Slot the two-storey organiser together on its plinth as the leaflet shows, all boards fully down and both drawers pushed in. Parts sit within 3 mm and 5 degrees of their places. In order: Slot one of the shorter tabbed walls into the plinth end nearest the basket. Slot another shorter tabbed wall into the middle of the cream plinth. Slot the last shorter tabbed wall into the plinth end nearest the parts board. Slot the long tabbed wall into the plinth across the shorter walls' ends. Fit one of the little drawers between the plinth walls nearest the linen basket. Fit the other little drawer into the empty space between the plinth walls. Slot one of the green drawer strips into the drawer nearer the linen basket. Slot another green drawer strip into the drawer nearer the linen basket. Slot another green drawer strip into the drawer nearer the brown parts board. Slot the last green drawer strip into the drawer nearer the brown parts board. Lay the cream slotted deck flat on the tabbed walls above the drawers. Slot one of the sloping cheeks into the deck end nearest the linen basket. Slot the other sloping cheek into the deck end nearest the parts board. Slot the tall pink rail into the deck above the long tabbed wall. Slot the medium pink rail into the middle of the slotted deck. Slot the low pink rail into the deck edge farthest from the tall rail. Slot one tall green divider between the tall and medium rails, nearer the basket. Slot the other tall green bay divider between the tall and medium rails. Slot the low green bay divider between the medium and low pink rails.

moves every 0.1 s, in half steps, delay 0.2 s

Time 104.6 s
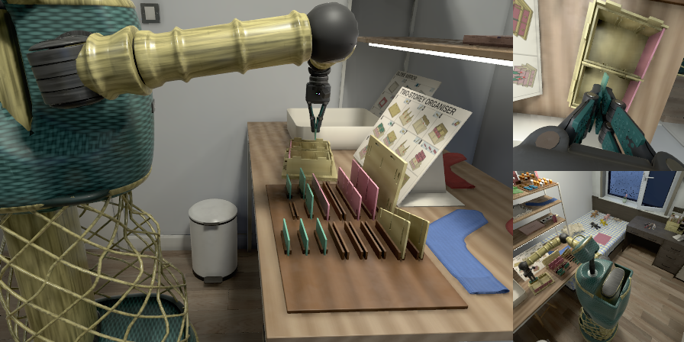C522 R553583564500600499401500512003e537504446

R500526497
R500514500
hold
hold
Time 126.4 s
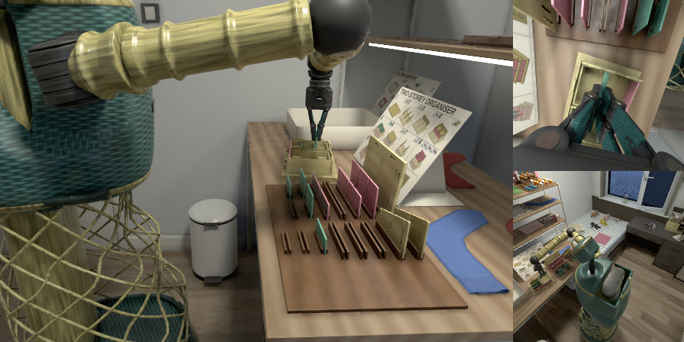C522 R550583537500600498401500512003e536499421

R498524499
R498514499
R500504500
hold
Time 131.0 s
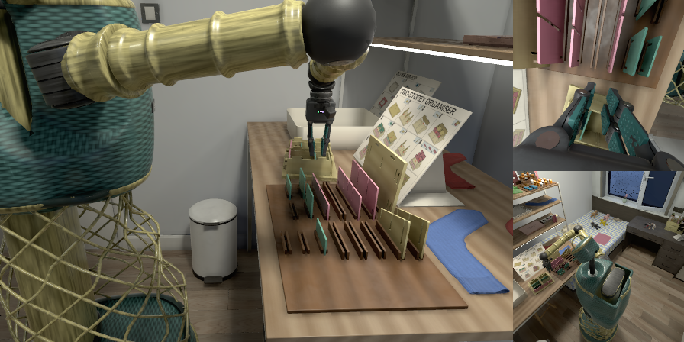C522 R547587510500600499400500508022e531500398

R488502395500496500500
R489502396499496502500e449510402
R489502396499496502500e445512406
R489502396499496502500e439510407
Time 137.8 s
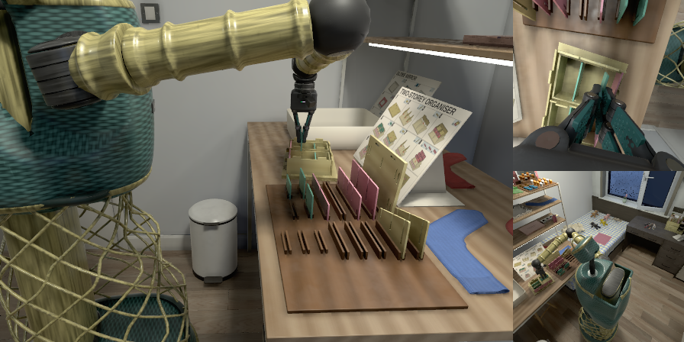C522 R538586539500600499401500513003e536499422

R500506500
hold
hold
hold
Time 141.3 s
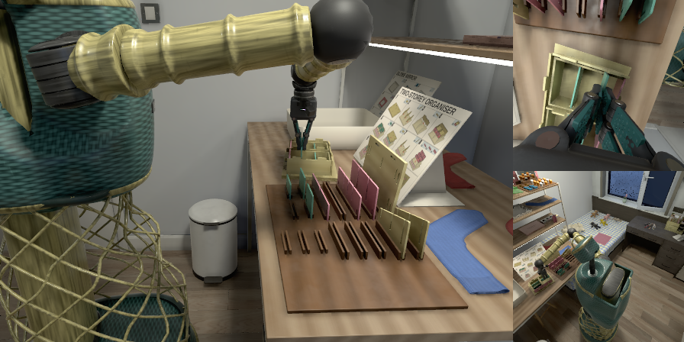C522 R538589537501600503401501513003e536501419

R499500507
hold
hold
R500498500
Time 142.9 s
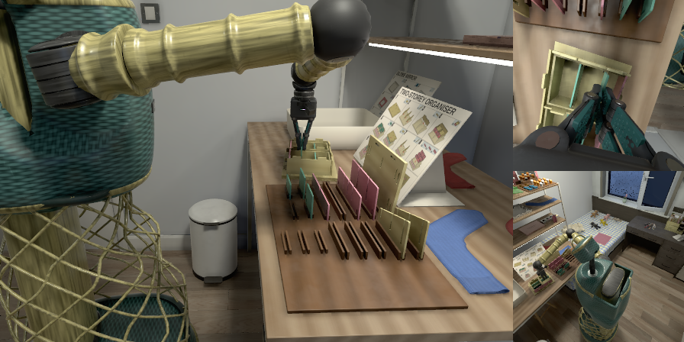C522 R539591538500600499401501513003e536501422

R500510500
R500512500
R500512500
R500510500
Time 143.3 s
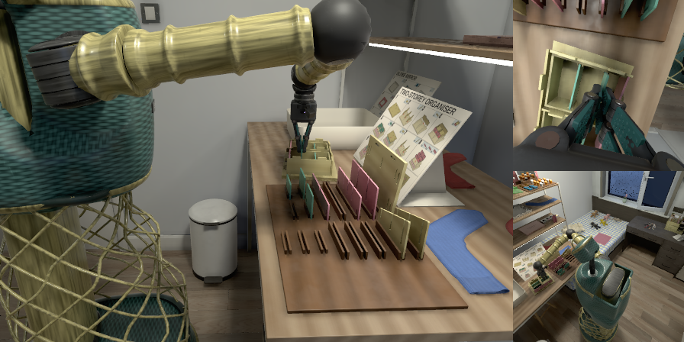C522 R539593538500600499401501512003e536502423

R500510500
R500510500
R500510500
R500510500
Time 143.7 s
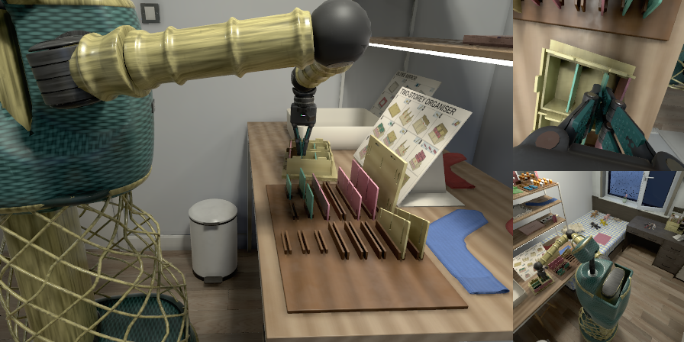C522 R539596538500600499401500513003e537503423

R499510502
R499512502
R499512502
R500510500
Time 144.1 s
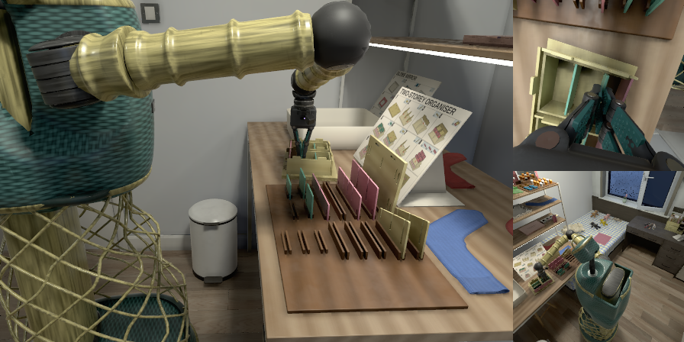C522 R539598538500600499401501513003e537505423

R500510500
R499510502
R499510502e502512501
R499510502e502512501
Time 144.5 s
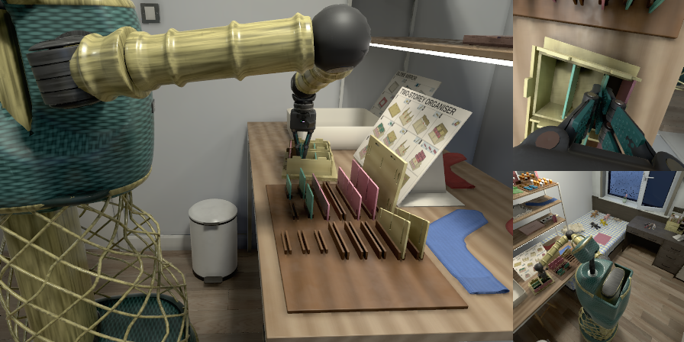C522 R539601538500600499401501513003e537506424

R500508500e501508498
hold
hold
hold
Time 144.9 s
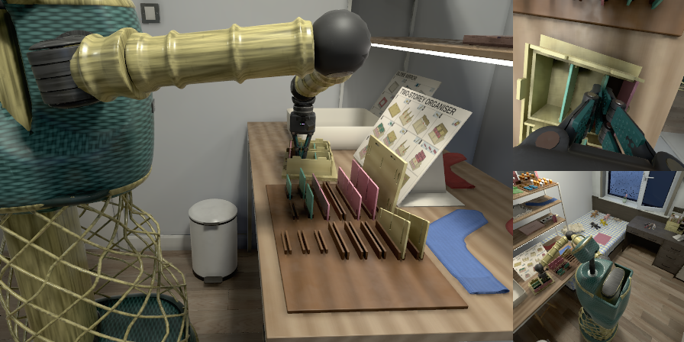C522 R539602539500600499401500513003e537508424

R499502502
R497502503
hold
hold
hold
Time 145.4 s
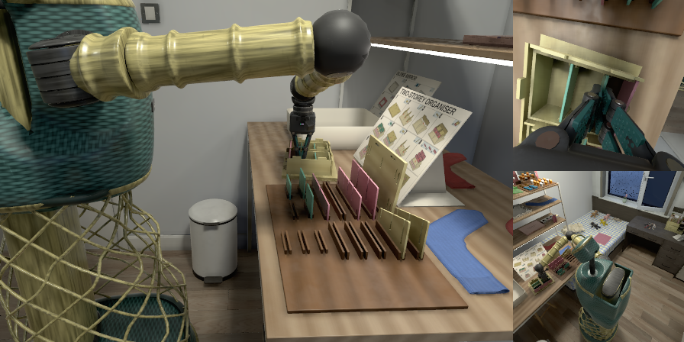C522 R538602539501600499401501513003e537508424

hold
hold
R500502500500500500516
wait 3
R499490502
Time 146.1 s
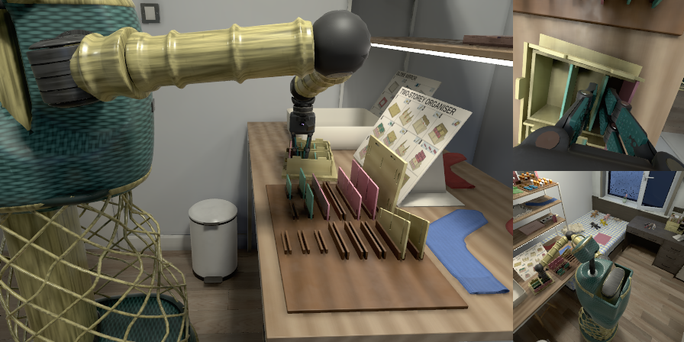C522 R538603539501600499401501513021e537508424

R499474502
R501456498
R505442494499498502500
R516436480
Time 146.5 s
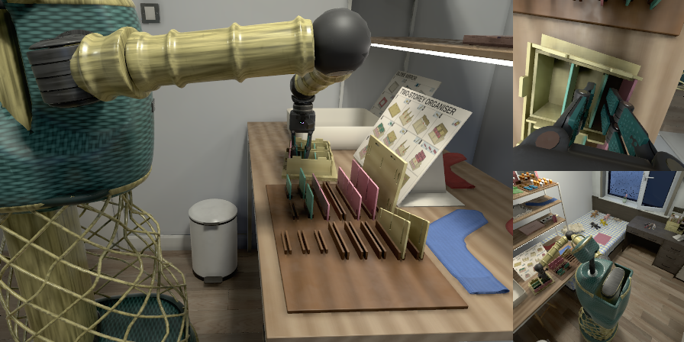C522 R538600539501600499401501513022e537507424

R534434458500496503500
R548440441500494503500
R554450433499494504500e486490435
R557458433499494504500
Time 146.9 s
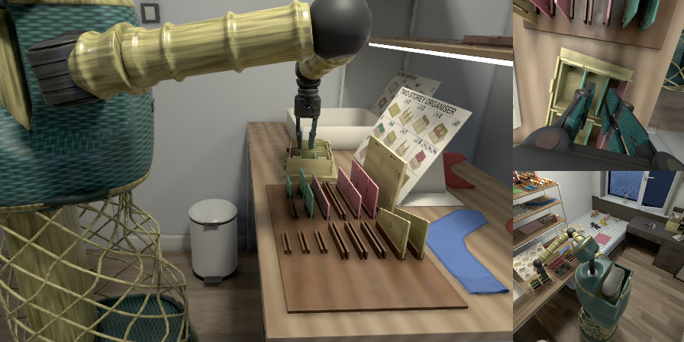C522 R544585532499600499400499510022e534498414

R560464430499494504500
R559466427499496504500
R559468427499496504500
R559470427499494504500
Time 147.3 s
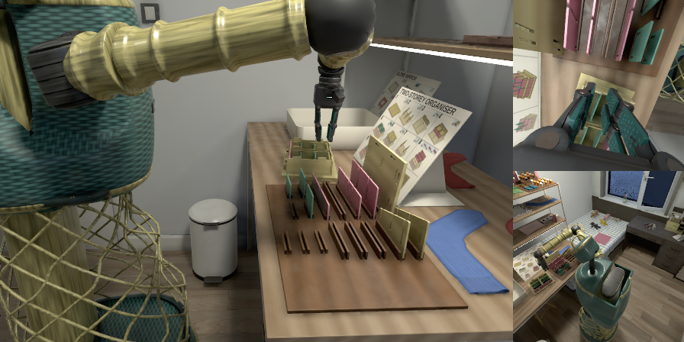C522 R557576517496600499400496505022e531497400

R561470428500494503500e483502451
R562470427500496503500e484504456
R560472425497496503500e485500462
R559474427497494503500
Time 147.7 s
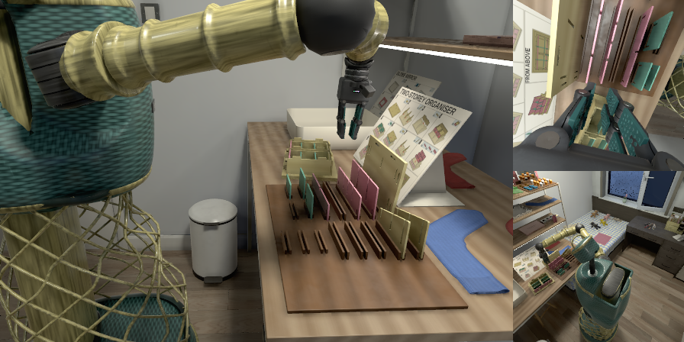C522 R570569500493600500400493502022e527497389

R560476430499494504500
R553486435500494503500
R540500450
R524514470
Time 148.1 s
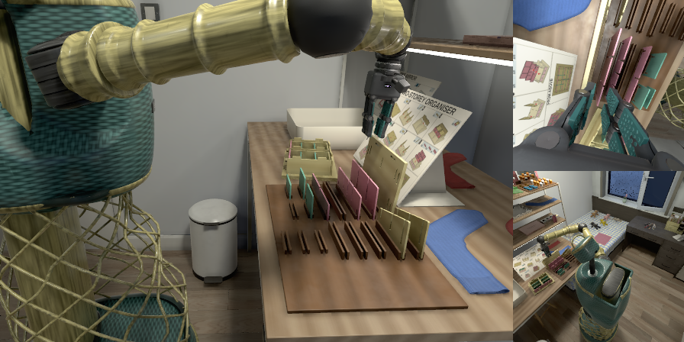C522 R581564486490599499401490498022e524497384

R510522490
R503520500
R499510502
hold
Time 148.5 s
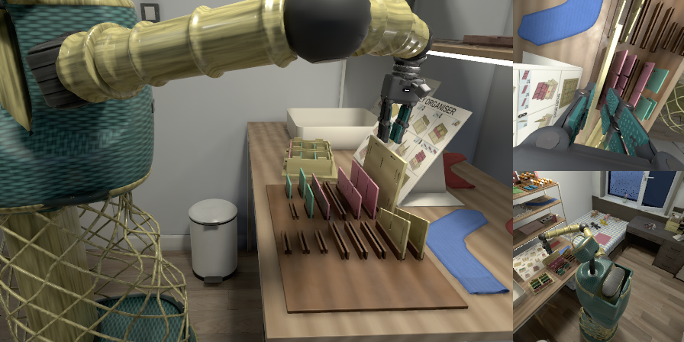C522 R588566478490599499401489496022e523498381

hold
hold
hold
hold
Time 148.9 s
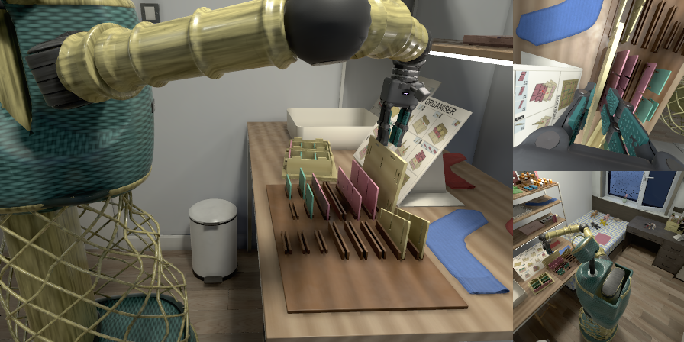C522 R588568478490599499401490496022e524499381

R500514500
R498528499
R497534500
R497528500
R496516502
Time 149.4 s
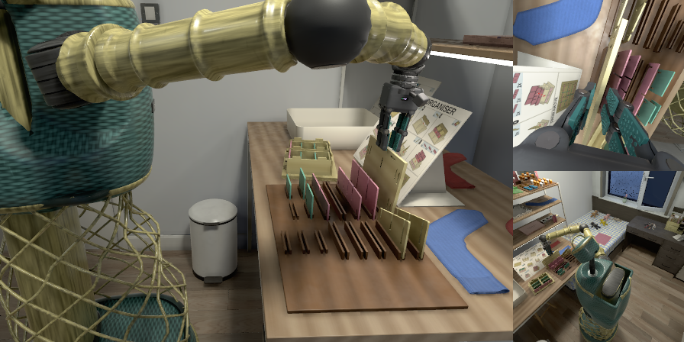C522 R587573478490599499401490496022e524501381

hold
hold
R500500500500500500478
hold
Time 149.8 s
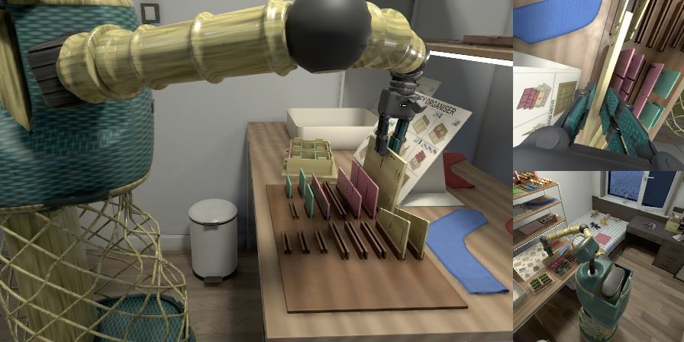C522 R587575478490599499401490496022e524501381

hold
hold
hold
hold
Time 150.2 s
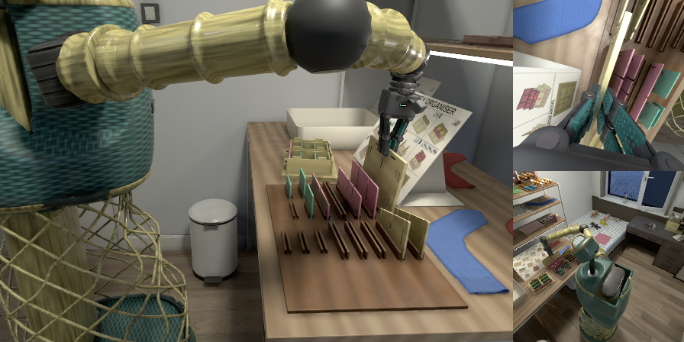C522 R587575478490599499401490496007e524501381

R502482501
R503464503
R504444501500500500500e499482504
R506428502e496478502
R506410505
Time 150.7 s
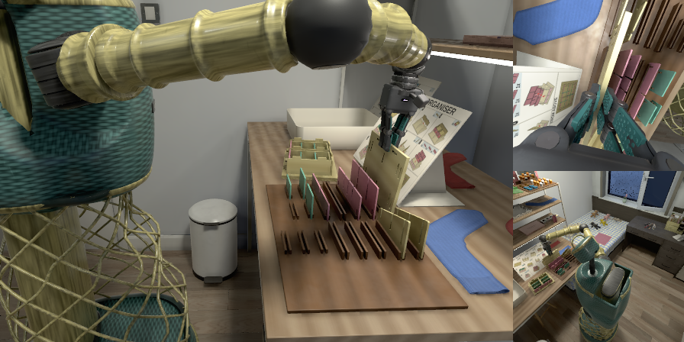C522 R588570478489599499401489496007e524500381

R504404511499500502500
R492418529500502510500
R475446547500504518500
R461484564500504526500
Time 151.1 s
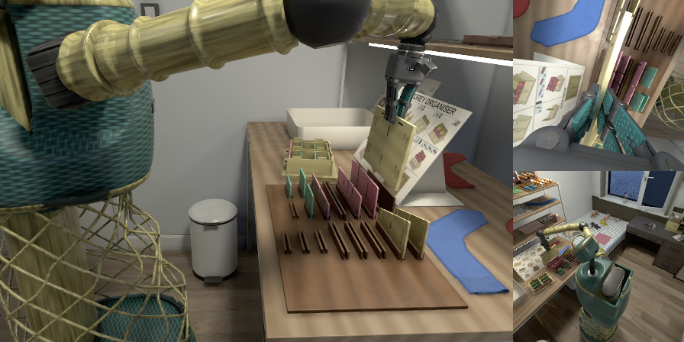C522 R589551480488599499401488496007e523493383

R452512575500506531500
R444528581501508534500
R443530583501508534500
R443532583502508535500e528546561
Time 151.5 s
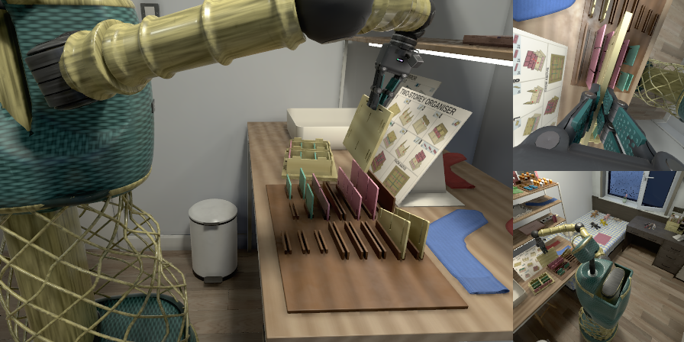C522 R580549494468595500405468501007e528492394

R442532584502506535500
R443536583501506534500
R443534583501508534500
R451532579502508535500
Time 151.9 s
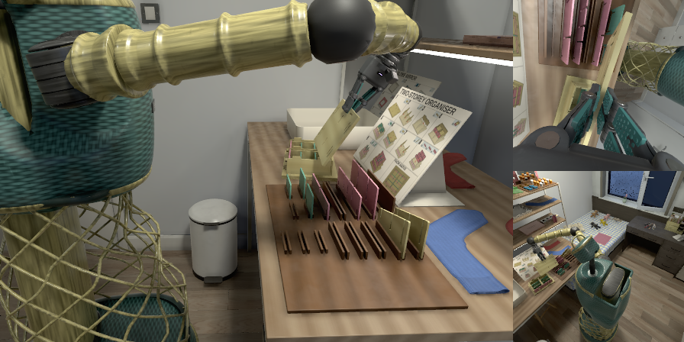C522 R567556513444583504417444505007e533500408

R461532577502508535500
R475536578503506531500
R489540584503504525500
R508542579502502523500
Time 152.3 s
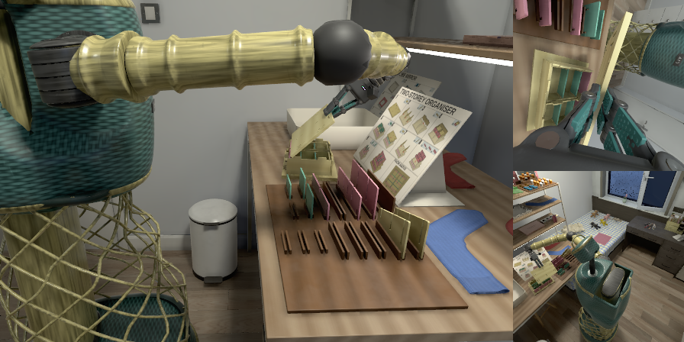C522 R558563530425566508435425508007e537512422

R524542569502500520500
R525538549502500517500
R514530530501500511500
R507522513
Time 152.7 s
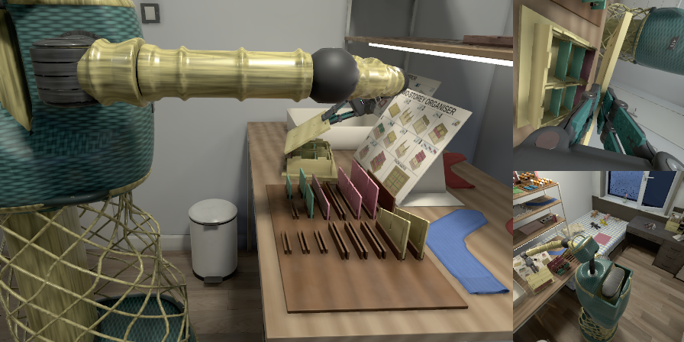C522 R561574548414551510450414507007e538527447

R503520505
R502512501
hold
hold
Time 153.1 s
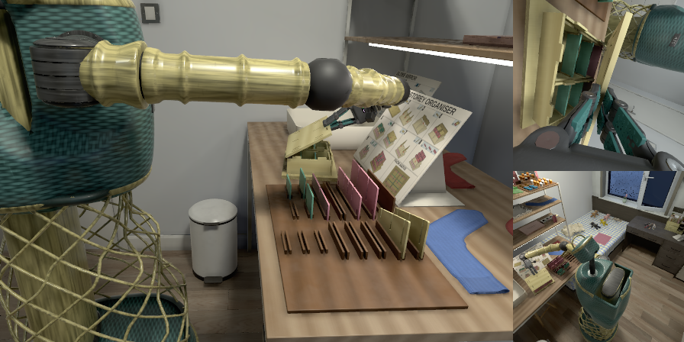C522 R562578550414549510451413507007e538530450

hold
hold
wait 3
R497502500
R496506502
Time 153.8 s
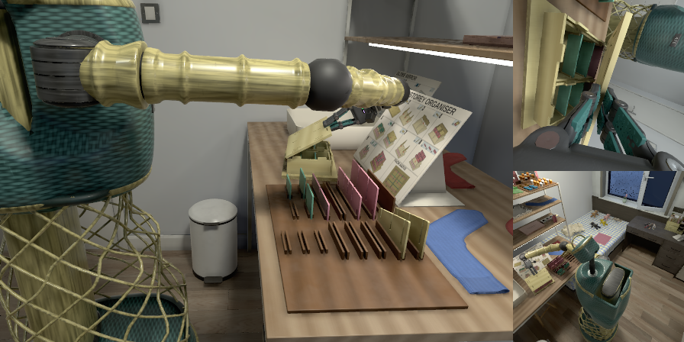C522 R562578549414550510451413507007e538530450

R497510500
R503512500501500498500
R510518498499500492500
R514524499499500486500
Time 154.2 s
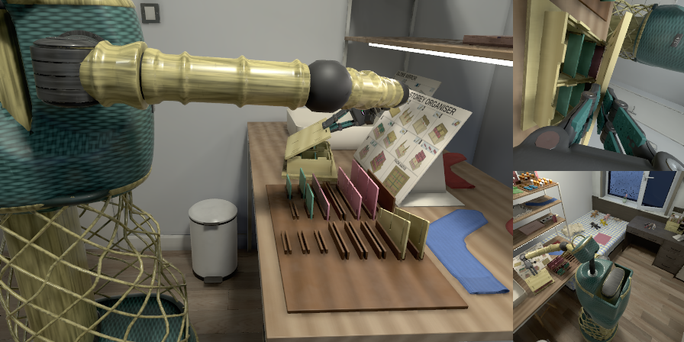C522 R562580550414549510451413507008e538531450

R517530498498500483500
R516532500498500483500
R513528497498500483500
R510524498498500483500
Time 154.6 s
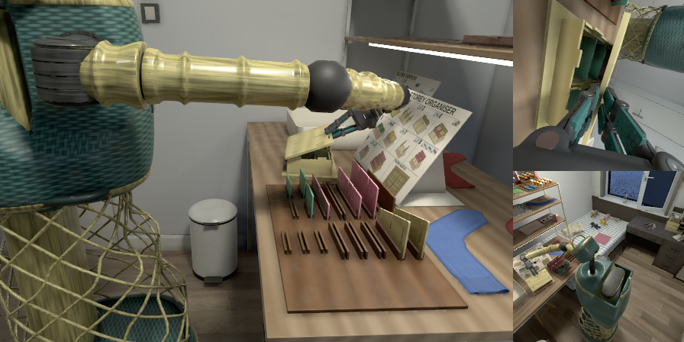C522 R565586549418557510444418508011e538531452

R508520499499500486500
R506518499499500489500
R504516501499500489500
R503514500499500489510
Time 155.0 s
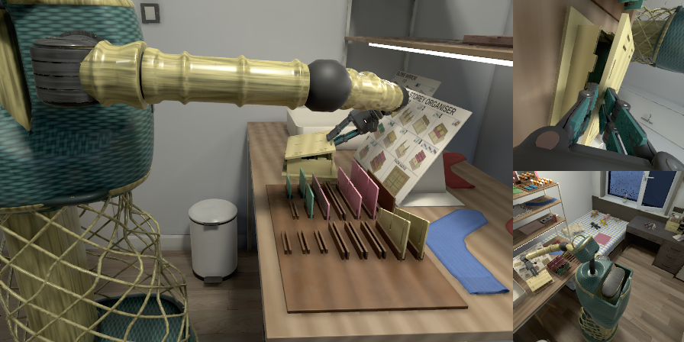C522 R567591549423563509438422509014e538531451

R500510500499500492506
R497506500499500494511
R496502502
R494500501500500497510
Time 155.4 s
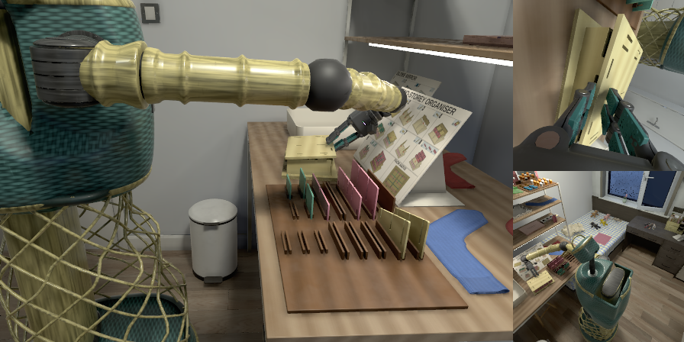C522 R567593549426566509434425509022e538530450

R494502501
R494502501500500500505
R496506502
R499508502
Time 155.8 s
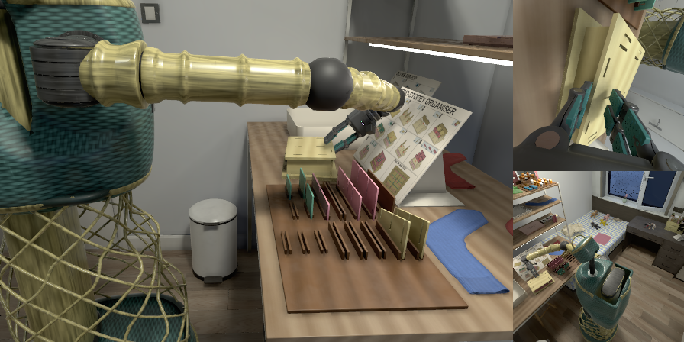C522 R566594549426567509433426509037e538530449

R496510502
R494510501
R496508499
R497504500
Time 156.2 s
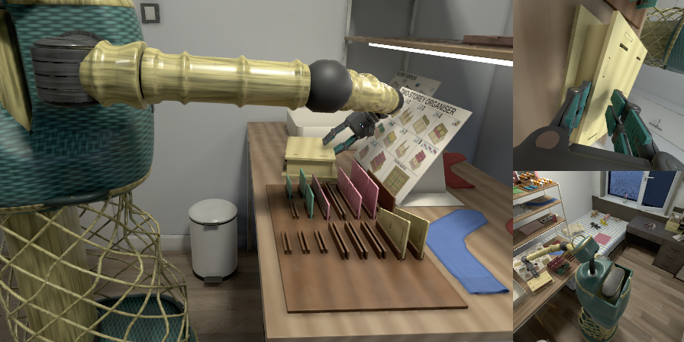C522 R566596549426567509434426509037e538531450

R497502500
hold
hold
R508494499
R518488500
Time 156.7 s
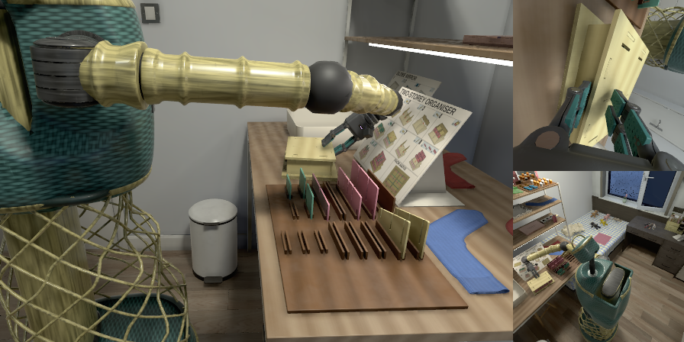C522 R565597549426567509433426509037e538531449

R523482498
R519478495500498497500
R513460490501498493500
R505440481499498489500
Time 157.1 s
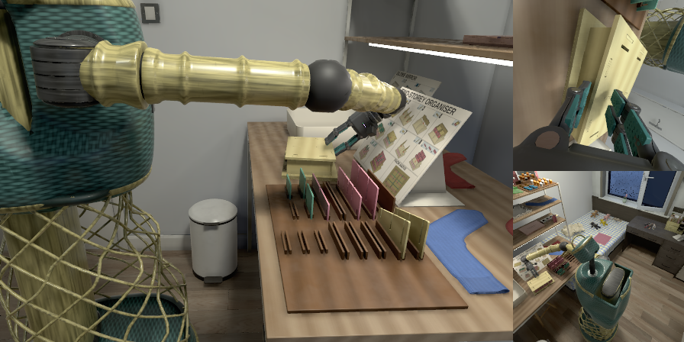C522 R568594549426567509434426509037e538530451

R502434453498498483500
R504438428499496479485
R506454407500496477500
R505472399500496477500
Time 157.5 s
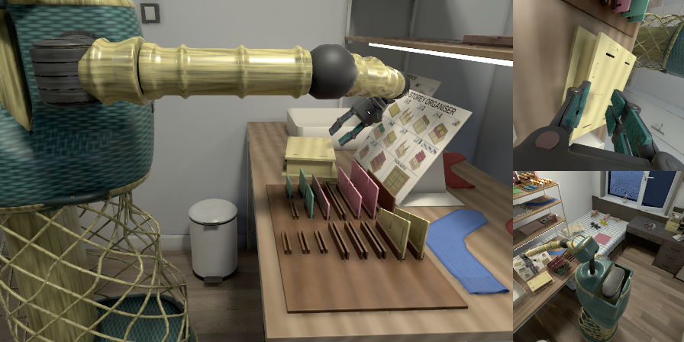C522 R570583543432573507427432508037e539521443

R508486395499496479500
R508494395500496482500
R506498394498496483500
R506500394498496483500
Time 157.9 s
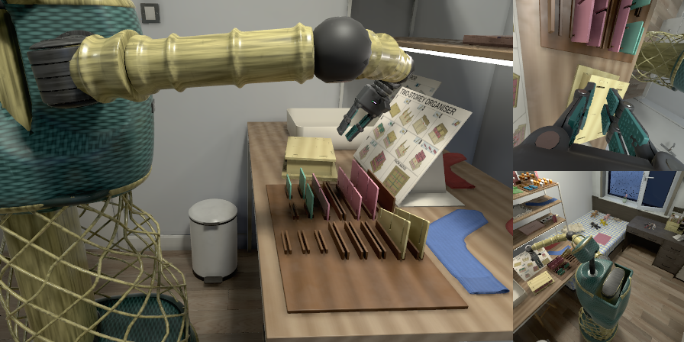C522 R572576519448585505415447506022e536508413

R506498394498496483500
R505500396498496483500
R506500397498496483500
R506500397498496483500e461494409
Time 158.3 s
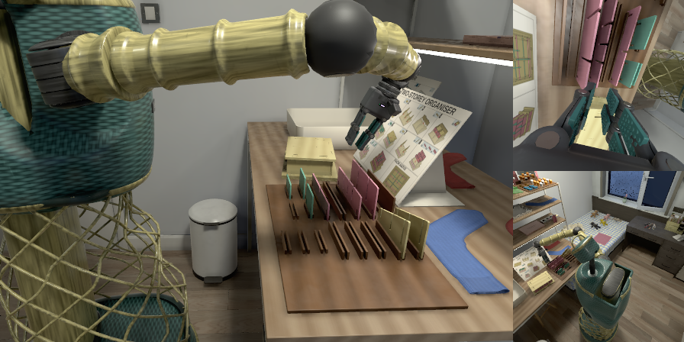C522 R573576498458591503409458504022e531504397

R505498396498496483500
R506498394498496483500
R505498396498496483500
R505500396498498483500
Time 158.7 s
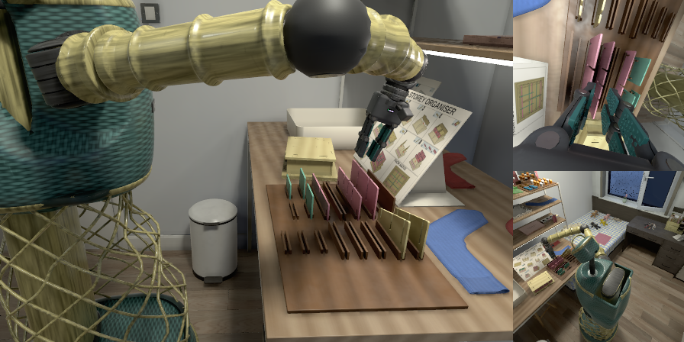C522 R574576472472596501404472501022e519502372

R505500396500498482500
R506502397499496479500e439508420
R506504397498494477500e437512423
R505508401499496479500e434516426
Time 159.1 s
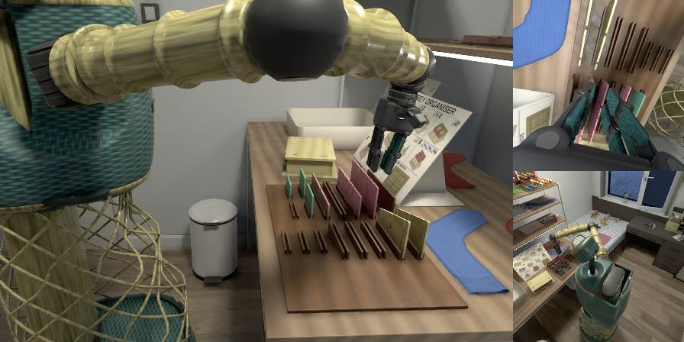C522 R575577451484599501401484500022e510501358

R503514420499498486500e449516446
R503522443499498492500e467516465
R504526473e484516482
R501526493e498512496
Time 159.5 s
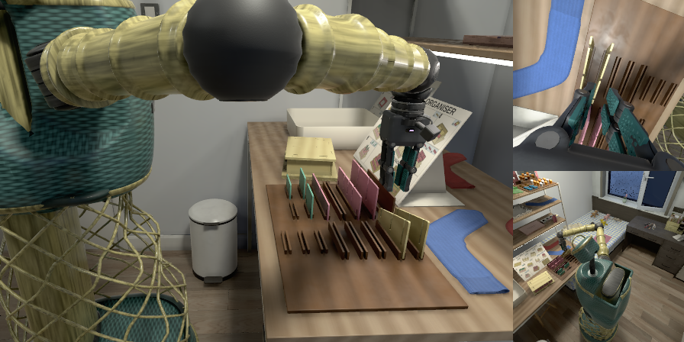C522 R576579430498600500400498496022e496505342

R499518502e503504503
hold
hold
hold
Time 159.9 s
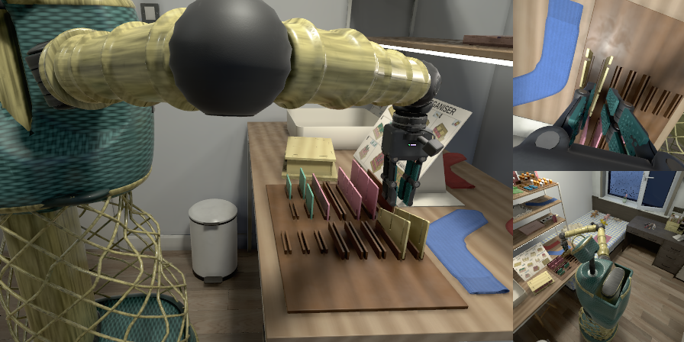C522 R576584426500600500400500496022e494507340

hold
hold
hold
R497498503
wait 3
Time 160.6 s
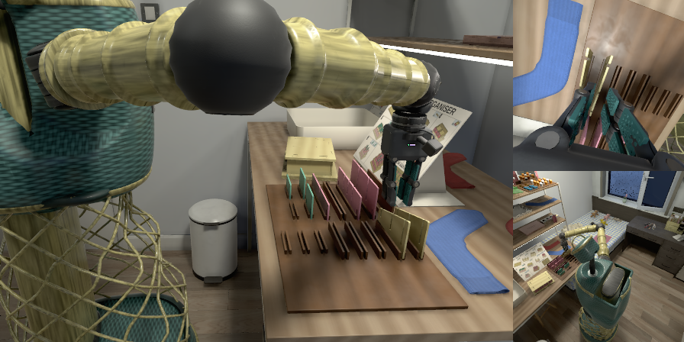C522 R576584426500600500400500496022e494507340

R499512502
R500526503
R500534503
R499538502
R497540500
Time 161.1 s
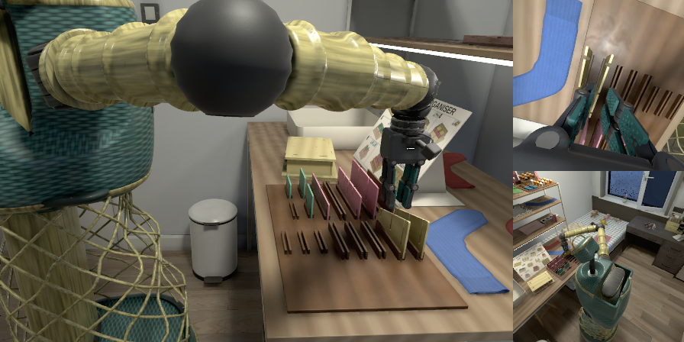C522 R576587427500600499400500496022e495508341

R499540502
R502534501
R500526500
R499514502
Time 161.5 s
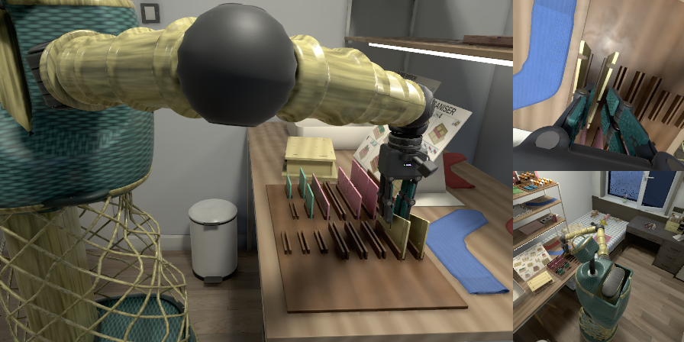C522 R576595427500600500400500496022e496510341

hold
hold
R500498500500500500478
hold
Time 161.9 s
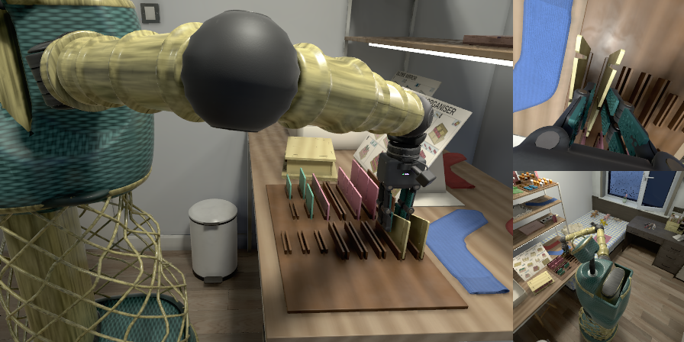C522 R576599427500600500400500496022e496511342

hold
hold
hold
hold
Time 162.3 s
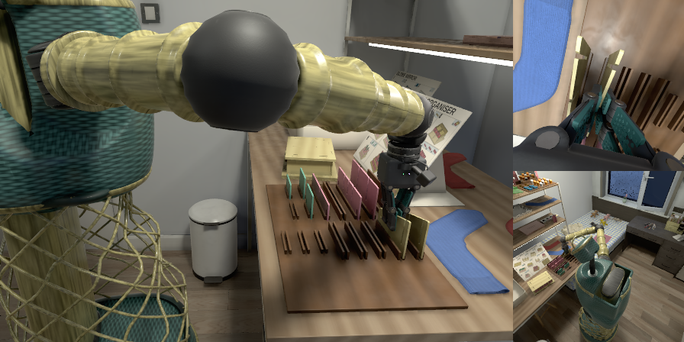C522 R576599427500600500400500496003e496511342

R499480502
R499460502
R499438502500494500500e492488494
R497422503499486502500
R498408512499478502500
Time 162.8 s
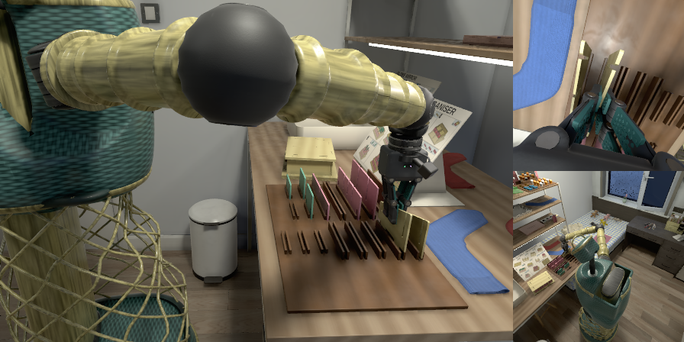C522 R576593427500600500400500495003e496510341

R495406525500474500500
R490424556500472500500
R485454585497470500500
R482480601497472500500e545484549
